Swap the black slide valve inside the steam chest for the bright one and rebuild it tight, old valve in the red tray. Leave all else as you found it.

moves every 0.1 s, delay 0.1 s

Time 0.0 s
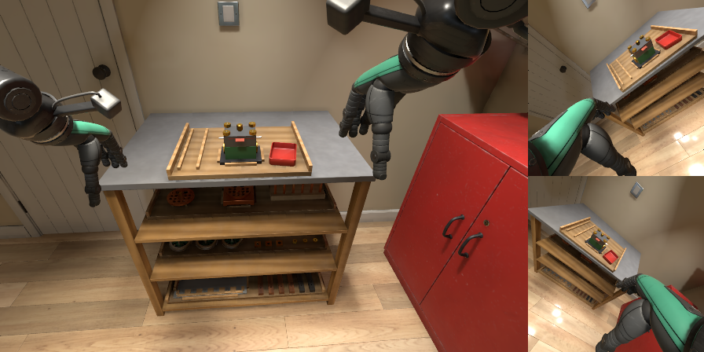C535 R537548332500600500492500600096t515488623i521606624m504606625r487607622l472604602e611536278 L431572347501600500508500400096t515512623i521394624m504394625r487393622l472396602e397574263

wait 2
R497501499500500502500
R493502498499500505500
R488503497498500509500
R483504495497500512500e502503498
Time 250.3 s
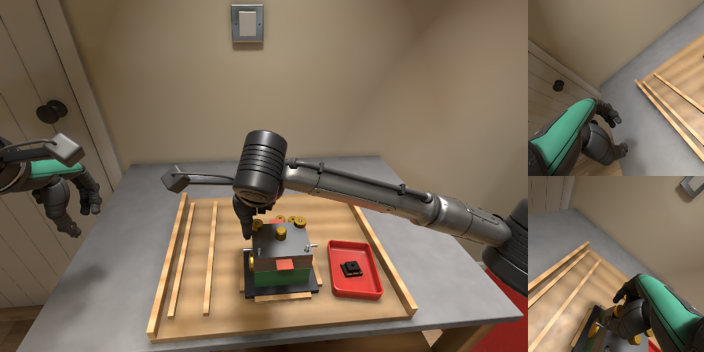C535 R496592336500600500491500600013t517527624i516568625m507543574r490540566l479539560e581560296 L429577327500600500510500400035t515478625i524428626m507428626r490459566l479461559e377551239

R524500496t498499500i499500500
R521500498i499496500
R511500516
R498499524
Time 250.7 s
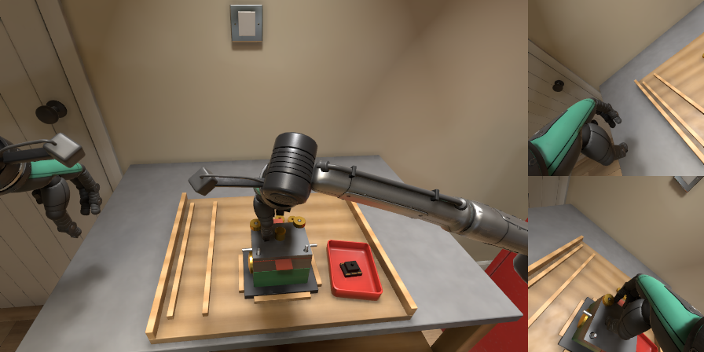C535 R504592339500600500491500600014t515526624i515568626m507543574r490540566l479539560e588560293 L429577327500600500510500400035t515478625i524428626m507428626r490459566l479461559e376551239

R485500511
R479500499
R477499503
R479499501t506502500i500501500e482497508
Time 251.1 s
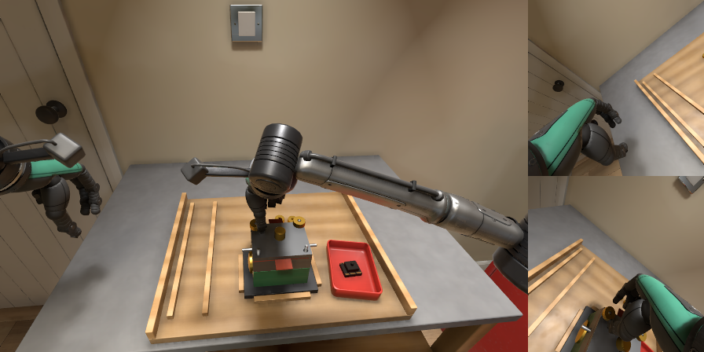C535 R497592342500600499491501600020t510520625i515567626m507543574r490540566l479539560e581560296 L429577327500600500510500400035t515478625i524428626m507428626r490459566l479461559e376551239

R488499485t507507500e494498503
R501500477t505508500
R514499489t501502500
R517499503t499500500
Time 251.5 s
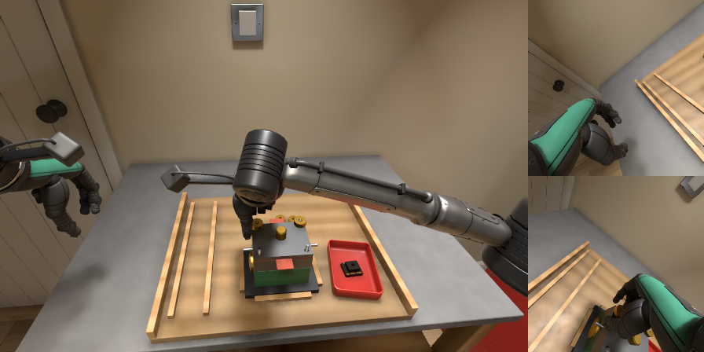C535 R497591336500600500491500600014t517527625i515568626m507543574r490540566l479539560e582560295 L429577327500600500510500400035t515478625i524428626m507428626r490459566l479461559e377551239

R511500509t498499500i500499500
R503501507
hold
hold
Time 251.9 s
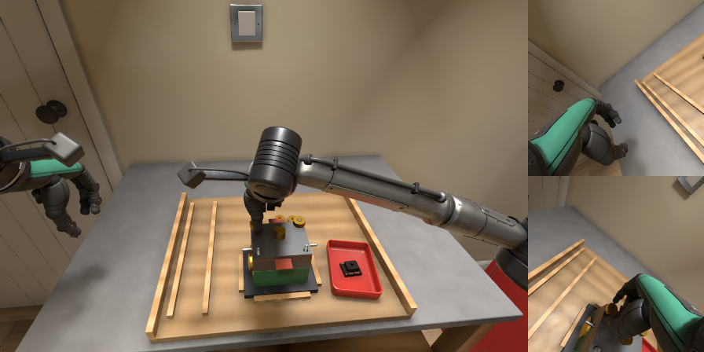C535 R499592339500600500491500600014t515526625i515568626m507543574r490540566l479539560e583560295 L429577327500600500510500400035t515478625i524428626m507428626r490459566l479461559e377551239

hold
hold
R501489500
R503481503t500498500i500502500
R509481512t500495500i500504500
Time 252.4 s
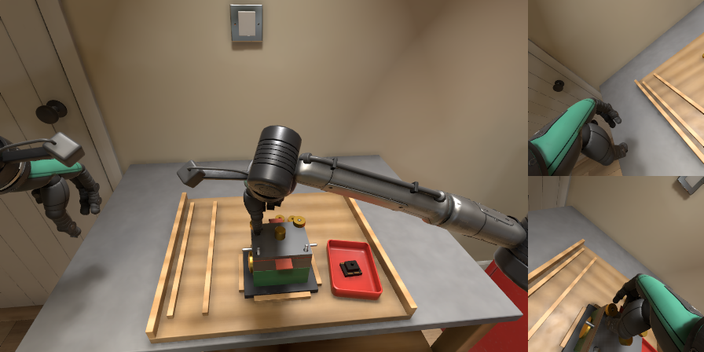C535 R500589339500600500491500600014t515526625i515568626m507543574r490540566l479539560e583558295 L429577327500600500510500400035t515478625i524428626m507428626r490459566l479461559e377551239

R517490522
R525503531
R529513536
R529523536e514503492
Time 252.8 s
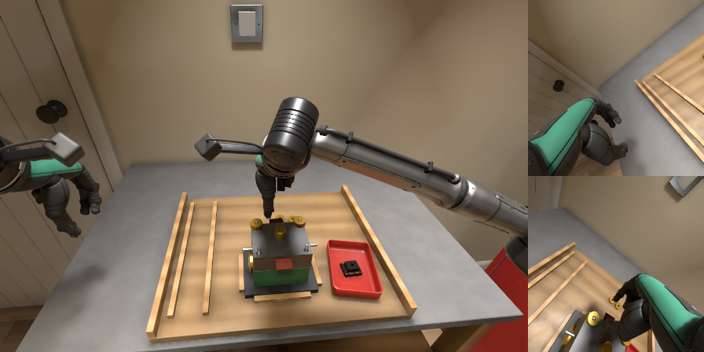C535 R507587349500600500491500600021t515521625i515572626m507543574r490540566l479539560e588558293 L429577327500600500510500400035t515478625i524428626m507428626r490459566l479461559e377551239

R526529533
R522535528
R520539524
R515534519
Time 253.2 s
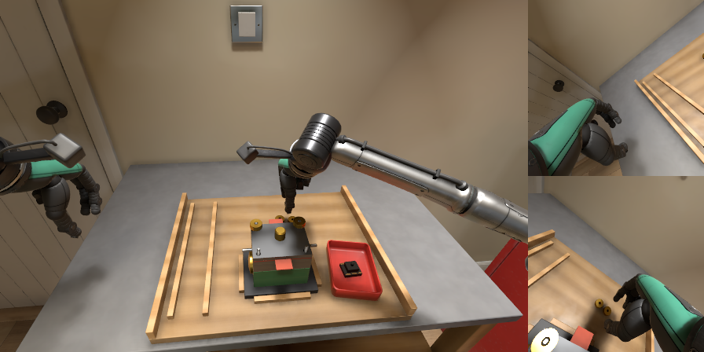C535 R517598361500600499491501600021t515521625i515572626m507543574r490540566l479539560e591560291 L429577327500600500510500400035t515478625i524428626m507428626r490459566l479461559e377551239

R512525514
R506513507
hold
hold
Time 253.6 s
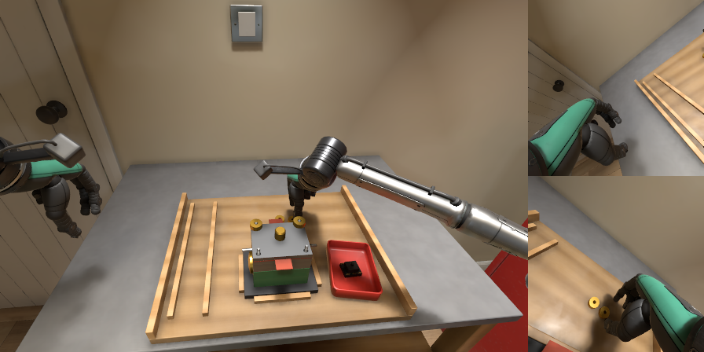C535 R522609367500600500491500600021t515521625i515572626m507543574r490540566l479539560e591564290 L429577327500600500510500400035t515478625i524428626m507428626r490459566l479461559e377551239

hold
R499506500
R499513500
R499516499
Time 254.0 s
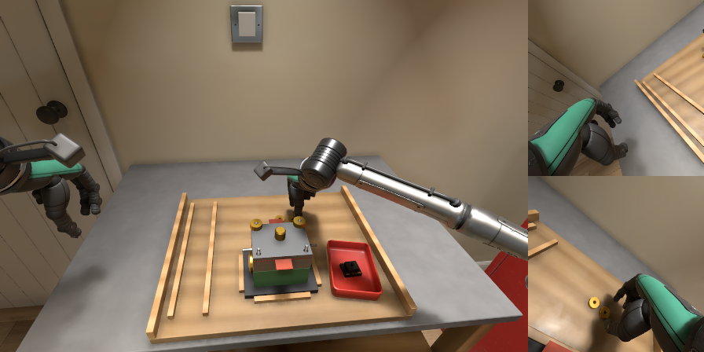C535 R522609368500600500491500600021t515521625i515572626m507543574r490540566l479539560e591564290 L429577327500600500510500400035t515478625i524428626m507428626r490459566l479461559e377551239

R499514499
R499511500
R500509500
hold
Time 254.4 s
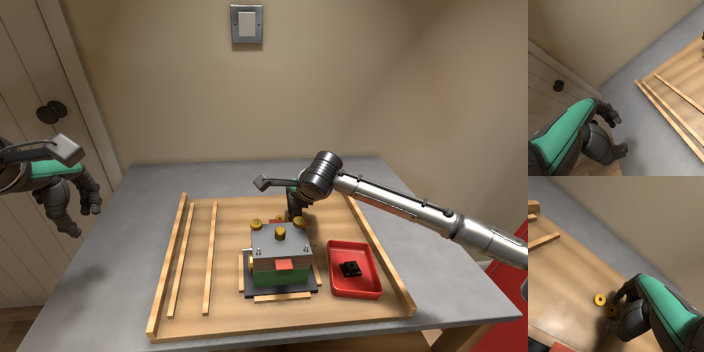C535 R521615367500600500491500600021t515521625i515572626m507543574r490540566l479539560e590567289 L429577327500600500510500400035t515478625i524428626m507428626r490459566l479461559e377551239

hold
hold
Rt500508500i500493500
Rt500513500i500488500
Rt500506499i500495499l500500499
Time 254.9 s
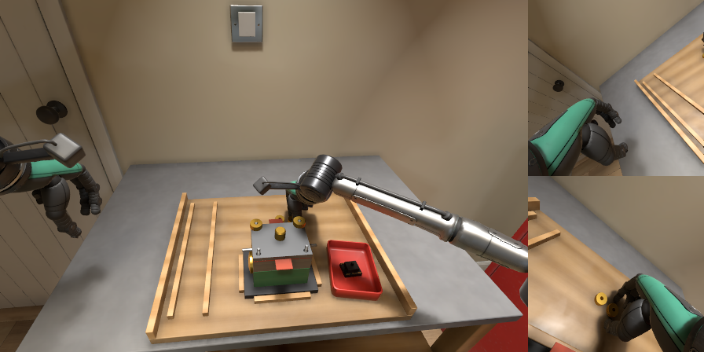C535 R521617367500600500491500600019t515523625i515570626m507543574r490540566l479539560e590567289 L429577327500600500510500400035t515478625i524428626m507428626r490459566l479461559e377551239

Rt500502500i500497500l500501500
Rt501504499i501494499
Rt501509498i501489498m500500498r500500498l500500498
Rt501513496i502486496m500500497r500500497l500500497
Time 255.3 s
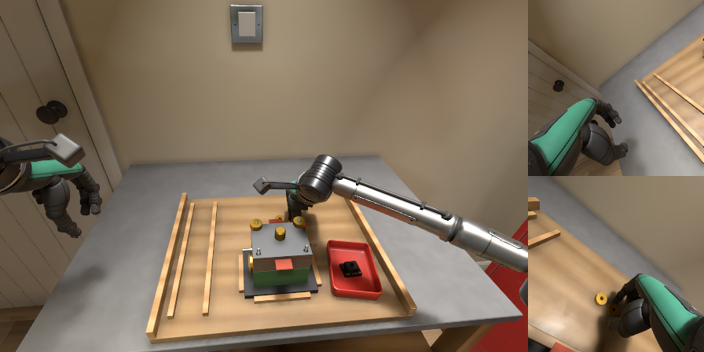C535 R521617367500600500491500600009t515529625i515563626m507543574r490540566l479540560e590567289 L429577327500600500510500400035t515478625i524428626m507428626r490459566l479461559e377551239

Ri502488496m500500497r500500497l501500497
Rt501513496i502487496m500500497r500500497l501501497
Rm500500497r500500497
Rm500500497r500500497l500500498
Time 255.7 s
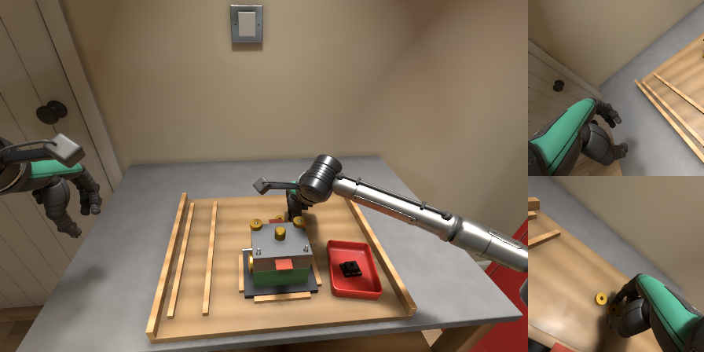C535 R521617367500600500491500600008t515530624i516562626m507544570r490540562l479540556e590567289 L429577327500600500510500400035t515478625i524428626m507428626r490459566l479461559e377551239

Rm500500497r500500497l500500498
hold
R500493498t502512497m500500497r500501497l500501498e502494502
R500482495
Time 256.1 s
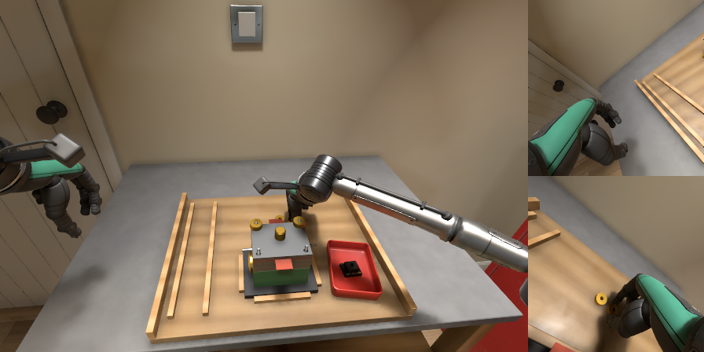C535 R521617367500600500491500600008t515530624i515562626m507544566r490540559l479540553e591566289 L429577327500600500510500400035t515478625i524428626m507428626r490459566l479461559e377551239

R500468489
R500458480m500501498r500501499l500501499
R501452474
R501450471
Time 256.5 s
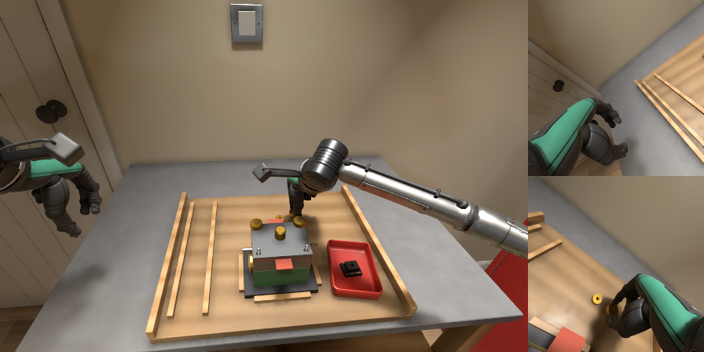C535 R521603361500600500491500600008t515530624i515562626m507544564r490541557l478542552e595561288 L429577327500600500510500400035t515478625i524428626m507428626r490459566l479461559e377551239

R500456467r499501499l500500499e512483497
R500466460e514485494
R501479453
R501491447
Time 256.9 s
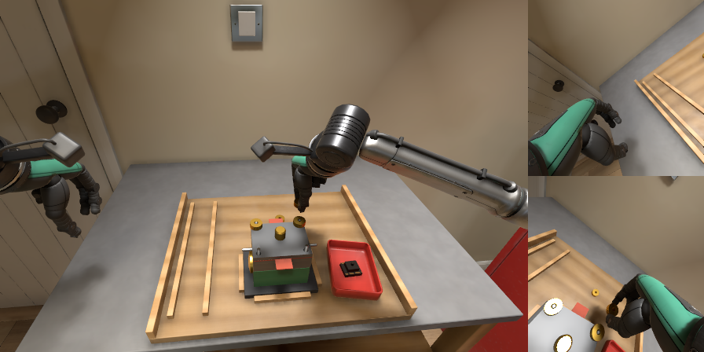C535 R521586347500600501491499600008t515530624i515562626m507545563r490542556l478542551e601556286 L429577327500600500510500400035t515478625i524428626m507428626r490459566l479461559e377551239

R501500448
R501503457
R501503472
R500502487
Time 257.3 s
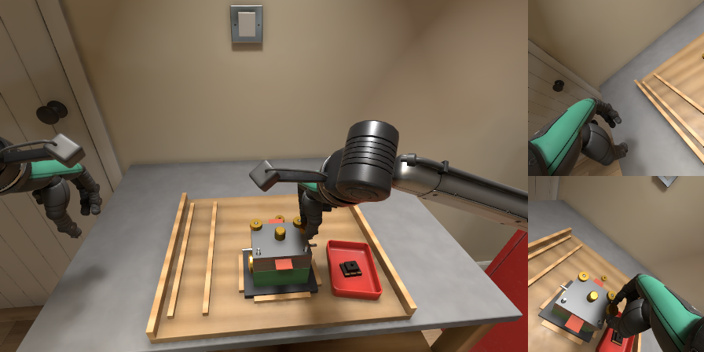C535 R522586328500600501491499600008t515530624i515562626m507545563r490542556l478542551e605557282 L429577327500600500510500400035t515478625i524428626m507428626r490459566l479461559e377551239

hold
hold
R500499500
R500500499
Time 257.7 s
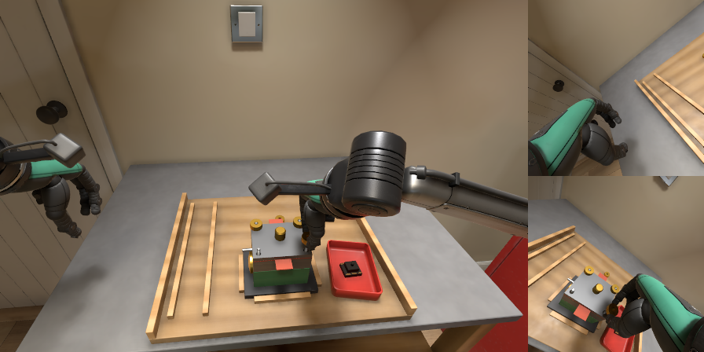C535 R522586326500600500491500600008t515530624i515562626m507545563r490542556l478542551e606557282 L429577327500600500510500400035t515478625i524428626m507428626r490459566l479461559e377551239

R500503499500499500500
R499505500
R499505500
R499505500
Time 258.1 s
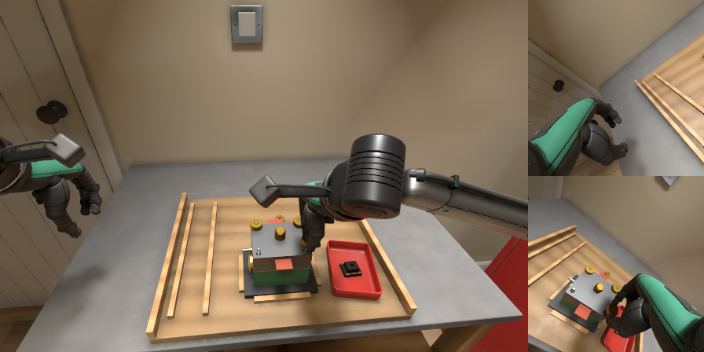C535 R522588326500600500491500600008t515530624i515562626m507545563r490542556l478542551e606557281 L429577327500600500510500400035t515478625i524428626m507428626r490459566l479461559e377551239

R500505499
R501505500
R500504500
R500504500
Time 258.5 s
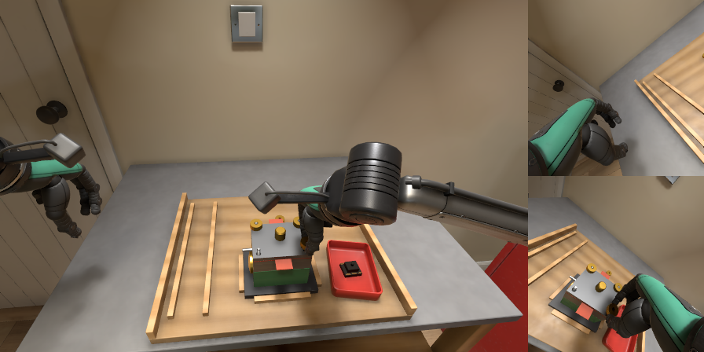C535 R522590326500600500490500600008t515530624i515562626m507545563r490542556l478542551e606558281 L429577327500600500510500400035t515478625i524428626m507428626r490459566l479461559e377551239

R500503499
R500502499
hold
R500500500
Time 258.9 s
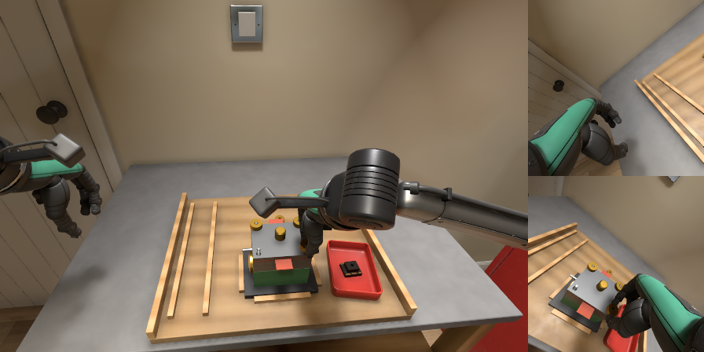C535 R522591326500600500490500600008t515530624i515562626m507545563r490542556l478542551e606559281 L429577327500600500510500400035t515478625i524428626m507428626r490459566l479461559e377551239

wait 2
Rt500509498i501491498r500501500
Rt500503499i500497499r500501500
Rt500499500i500501500r500499500
Rt500499500i500501500r500499500
Rt500498500i500502500
Rt500498500i500502500
Rt501496500i500503500
Rt500498500i500504500m500500502r500499502l501499502
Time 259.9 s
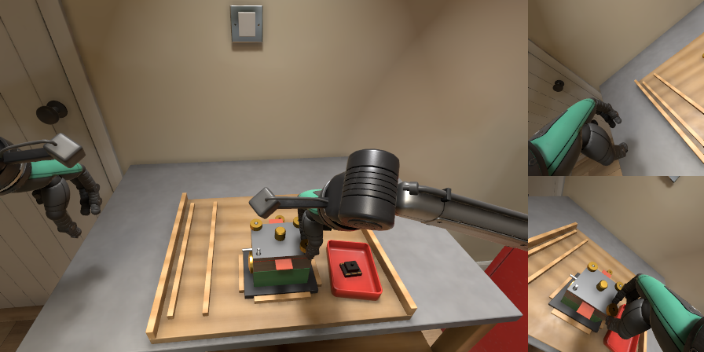C535 R522591326500600500490500600014t515526624i515566626m507545563r490542556l478542551e606559281 L429577327500600500510500400035t515478625i524428626m507428626r490459566l479461559e377551239

Ri500502500m500500506r500499503l500499503
Rt500501500r500499507l501498506
Rt500501500m499499504l500500504
R500501500m499500502r500500504l500500502
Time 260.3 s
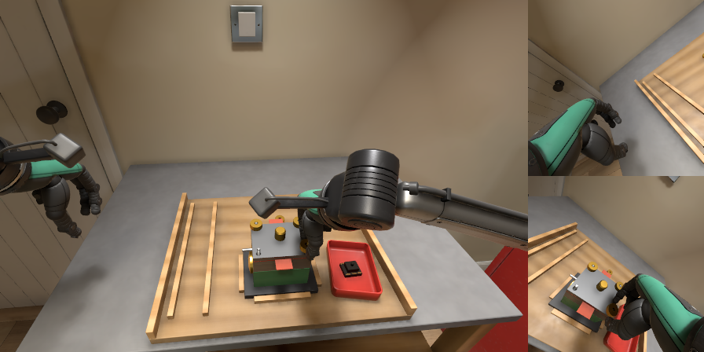C535 R522591326500600500490500600016t515525624i515568626m507544568r490540561l478540555e606559281 L429577327500600500510500400035t515478625i524428626m507428626r490459566l479461559e377551239

R500502499m500500502r500500502l500500502
R500501497m500500502r500500502
R502500493m500500502r500500502
R511500487m500500502r500500502l501500501e512494490
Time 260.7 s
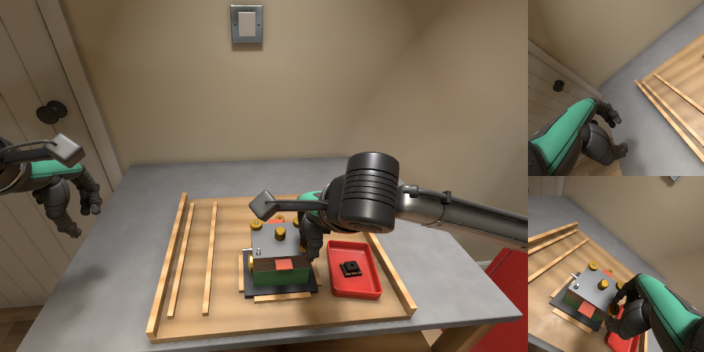C535 R522592324500600500490500600015t515526624i515569626m506544571r490540565l478540558e606559280 L429577327500600500510500400035t515478625i524428626m507428626r490459566l479461559e377551239

R517500489i500499499m500500502
R513500510m500500502l500500501
R502499528i500494499l500499501
R489499519i500498500m500500501
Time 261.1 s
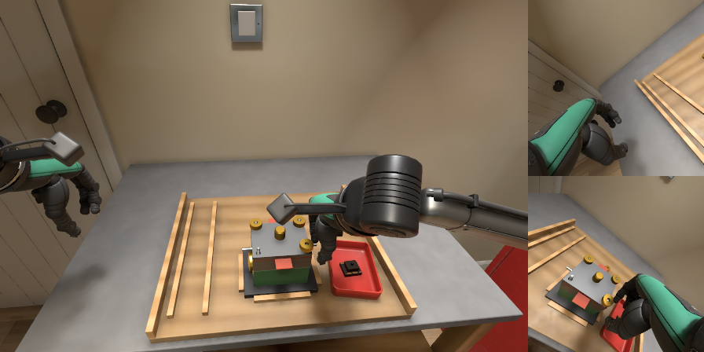C535 R526591328500600500490500600015t515526624i515568625m506544573r490540566l478540559e609557278 L429577327500600500510500400035t515478625i524428626m507428626r490459566l479461559e376551239

R480500502m500500501
R476500501i500501500
R477499505
R485499489t508508499
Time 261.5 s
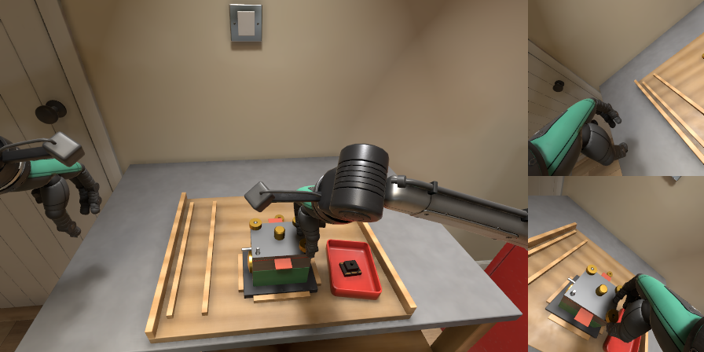C535 R518591329500600500490500600023t512517625i515568625m506544574r490540566l478539559e602559284 L429577327500600500510500400035t515478625i524428626m507428626r490459566l479461559e376551240

R497500473t506511499e504498497
R511500481t502505499i500499500
R520499498t499500500
R524500498
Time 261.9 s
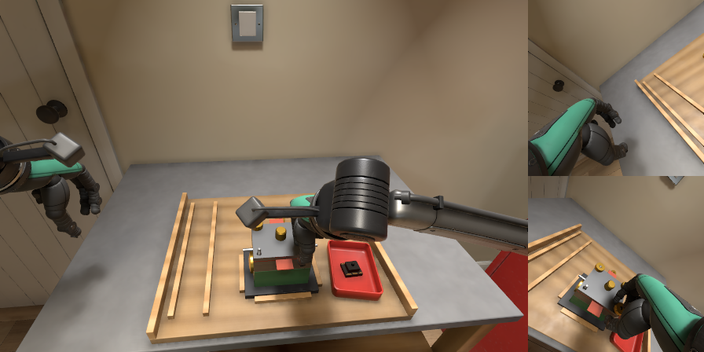C535 R520591323500600500490500600014t517527624i516570626m506544574r490540566l478539559e606558281 L429577327500600500510500400035t515478625i524428626m507428626r490459566l479461559e377551239

R523501494
R514501510t499499500
R502499527i500494499
R489499519i500498499
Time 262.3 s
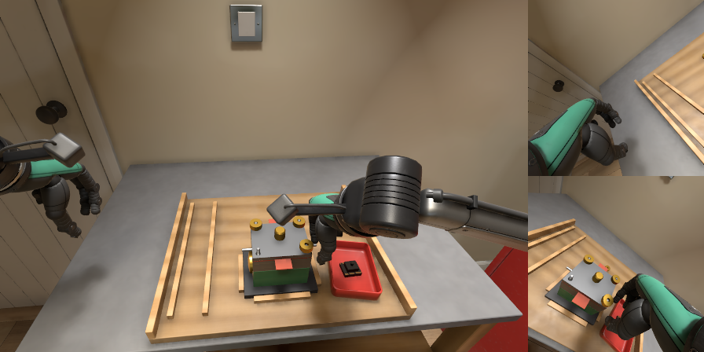C535 R526592328500600500490500600014t515526624i515568625m506544574r490540566l478539559e609557278 L429577327500600500510500400035t515478625i524428626m507428626r490459566l479461559e376551240

R480500502i499500500
R476500502i500501500
R477499505
R485499489t508508500e491500508
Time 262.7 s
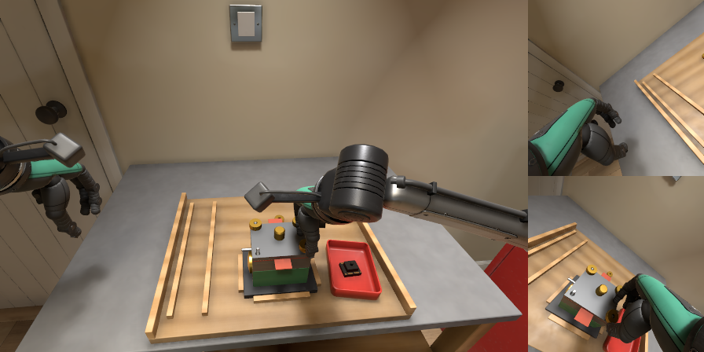C535 R518592330500600499490501600023t512517625i515568625m506544574r490540566l478539559e602560284 L429577327500600500510500400035t515478625i524428626m507428626r490459566l479461559e376551240

R497500473t506512499
R511500481t502505499
R520499498t499500500
R524500498
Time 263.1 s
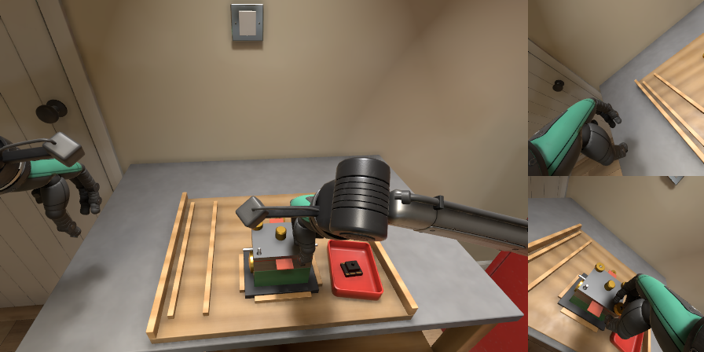C535 R519591323500600500490500600013t517528624i516568625m506544574r490540566l478539559e604559282 L429577327500600500510500400035t515478625i524428626m507428626r490459566l479461559e377551239

R523501494
R514500510t499499500i500494499
R502499527i500493499
R489499519i500498500
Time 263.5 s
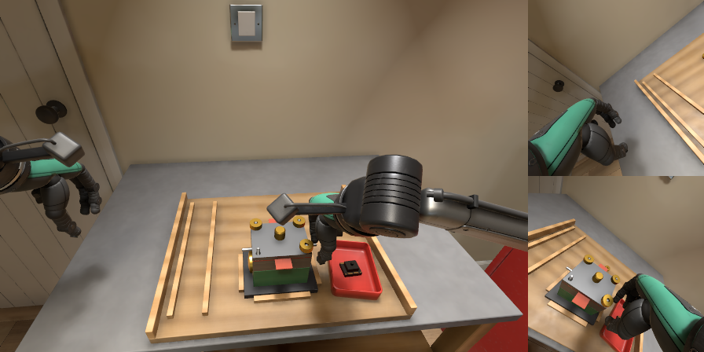C535 R526591328500600500490500600014t515526624i515567625m506544574r490540566l478539559e609558278 L429577327500600500510500400035t515478625i524428626m507428626r490459566l479461559e376551239

R480500502
R476500502i500501500e481502517
R477500505t506502500
R485499489t508508500
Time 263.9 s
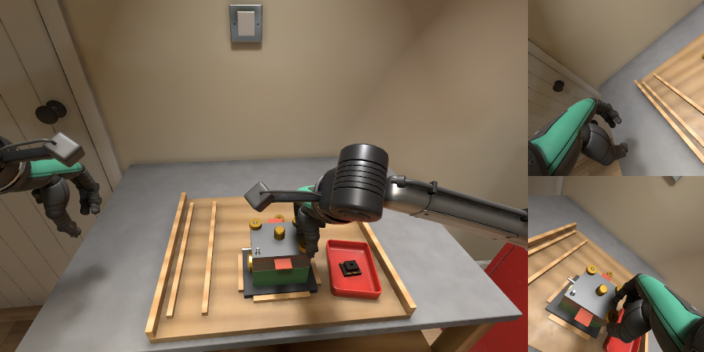C535 R518592330500600500490500600023t512517625i515567625m506544574r490540566l478539559e602559284 L429577327500600500510500400035t515478625i524428626m507428626r490459566l479461559e376551240

R497500473t506512499
R511500481t501505499
R520500497t499500500
R524499498t498498500
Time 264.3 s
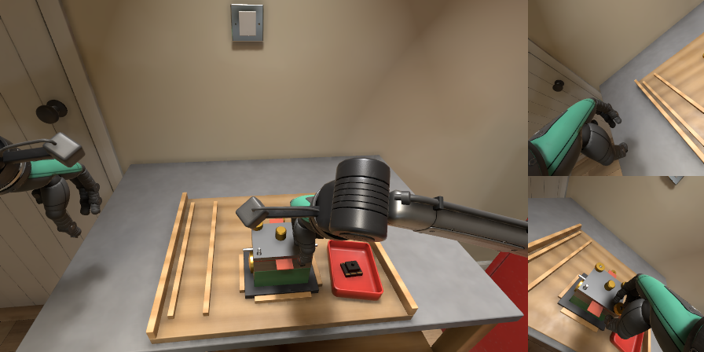C535 R520592323500600500490500600014t517527624i516570625m506544574r490540566l478539559e606559281 L429577327500600500510500400035t515478625i524428626m507428626r490459566l479461559e377551239

R523500494
R514500510i500494499
R502500527i500493499
R489499520i500498500e487500514
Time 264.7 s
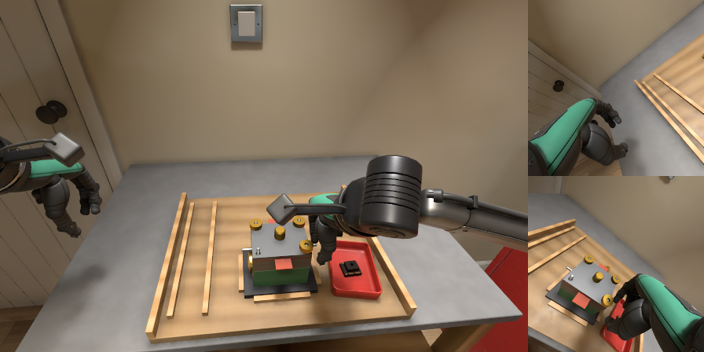C535 R526592328500600500490500600015t515526624i515567625m506544574r490540566l478539559e609558278 L429577327500600500510500400035t515478625i524428626m507428626r490459566l479461559e376551240

R482500501
R487500493i500501500
Ri500501500
Rt505504500
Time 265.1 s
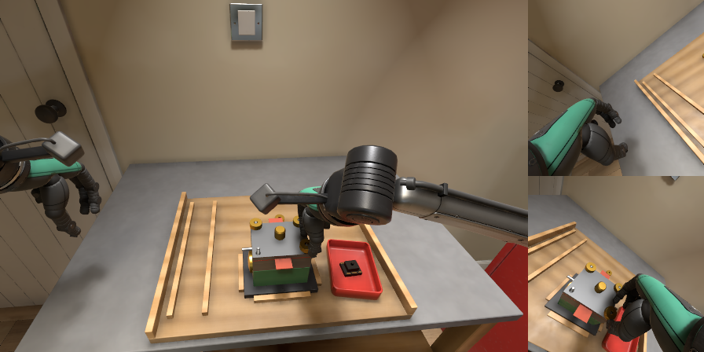C535 R522591327500600500490500600018t512523624i515568625m506544574r490540566l478539559e606558281 L429577327500600500510500400035t515478625i524428626m507428626r490459566l479461559e377551239

Rt505504500
R497500502t505505500
R488500508t504506500
R483500510
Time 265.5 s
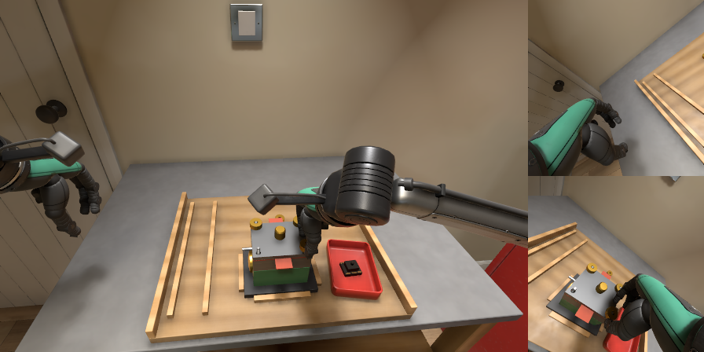C535 R520591328500600500490500600020t516521625i515568625m506544574r490540566l478539559e604558283 L429577327500600500510500400035t515478625i524428626m507428626r490459566l479461559e376551239

R488499490t502509499
R499500472t500508498
R512499480t498500499
R520499498t497497500
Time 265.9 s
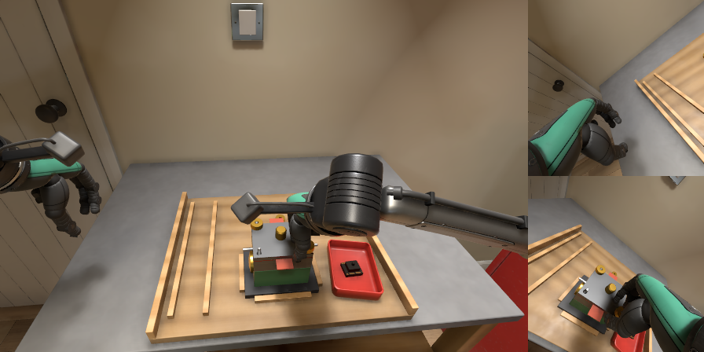C535 R518591322500600500490500600011t518530624i515568625m506544574r490540566l478539559e603559283 L429577326500600500510500400035t515478625i524428626m507428626r490459566l479461559e377551239

R523500498
R523501495i499497500
R514500511i499494499e508493493
R502499527i500493499
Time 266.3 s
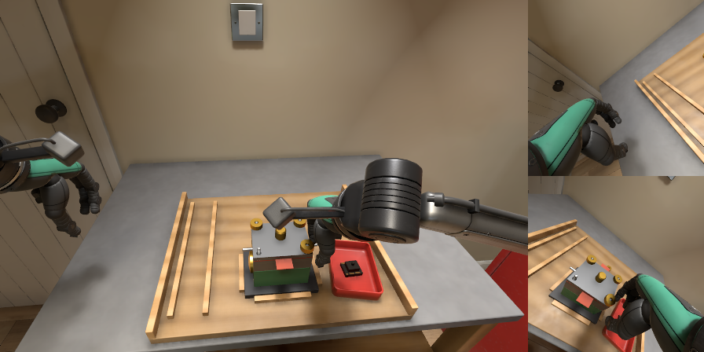C535 R526591324500600500490500600015t515526624i515569626m506544574r490540566l478539559e610557276 L429577327500600500510500400035t515478625i524428626m507428626r490459566l479461559e376551239

R489499519i500498500
R480500502
R476500502i500501500
R477500505t506502500
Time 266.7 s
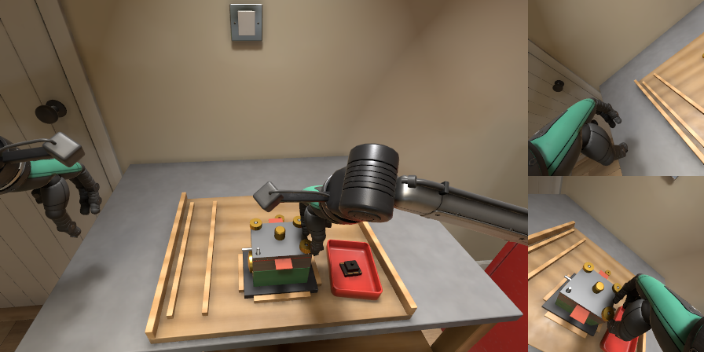C535 R522591328500600499490501600018t509522624i515568625m506544574r490540566l478539559e606558280 L429577327500600500510500400035t515478625i524428626m507428626r490459566l479461559e376551239

R485500489t508508500
R497500473t506512499
R511500481t502505499
R520499497t499500500
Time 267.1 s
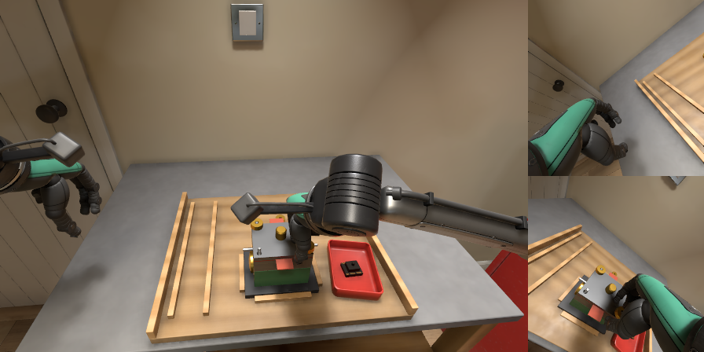C535 R519592322500600500491500600013t517528624i515568625m506544574r490540566l478539559e604559282 L429577327500600500510500400035t515478625i524428626m507428626r490459566l479461559e377551239

R524499498
R523500494
R514500511i500494499e508493493
R502500528i500493499
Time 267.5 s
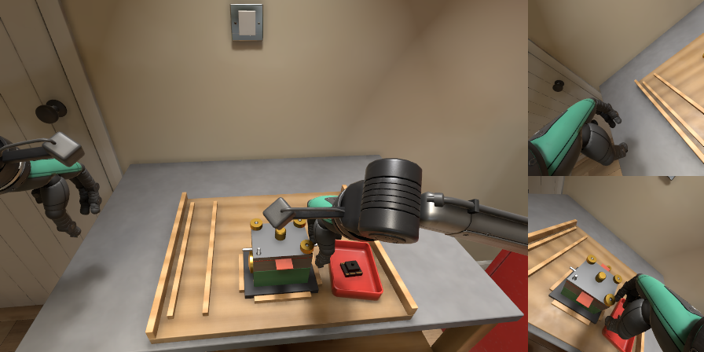C535 R526592322500600500490500600016t516526625i515570625m506544574r490540566l478539559e610558277 L429577327500600500510500400035t515478625i524428626m507428626r490459566l479461559e377551239

R489499519i500498500
R480500502
R476499502i500501500
R477499505
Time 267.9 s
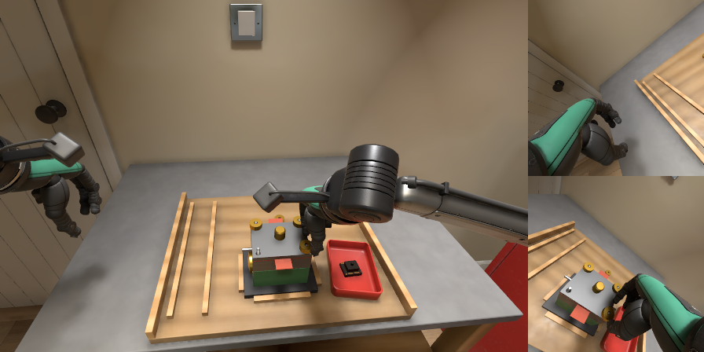C535 R520592329500600499490501600022t509519625i515567625m506544574r490540566l478539559e604559282 L429577327500600500510500400035t515478625i524428626m507428626r490459566l479461559e376551239

R485499488t508508499
R497500473t506512498
R511500481t502505499
R520500498t499500500
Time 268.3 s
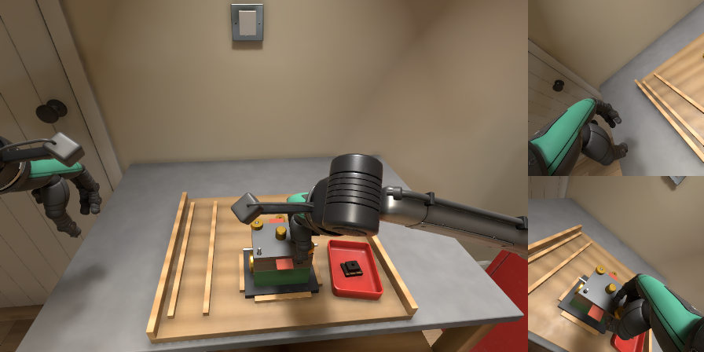C535 R519591322500600500491500600013t517527624i515568625m506544574r490540566l478539559e604560282 L429577327500600500510500400035t515478625i524428626m507428626r490459566l479461559e377551239

R524500498
R523500494
R514500510i500494500e509493493
R501500528i500493499
